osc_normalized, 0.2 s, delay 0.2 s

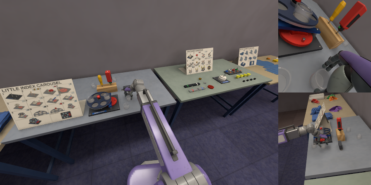R 663 215 34, 0 0 -100, 74 67 0, 56, tips 15 13 122, 23 84 123, 7 84 123, -9 31 78, -19 32 70. Base. Camera 40 165 644, 74 -6 -67, -8 -100 0

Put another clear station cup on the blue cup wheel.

[-0.003, 0.000, -0.001, 0.000, 0.000, 0.000, -0.04, 0.000, 0.012, 0.000, -0.004, -0.008, 0.000, 0.001, -0.012, 0.001, 0.000, 0.000, 0.000, 0.000, 0.000, 0.000, 0.000, 0.000, 0.000]
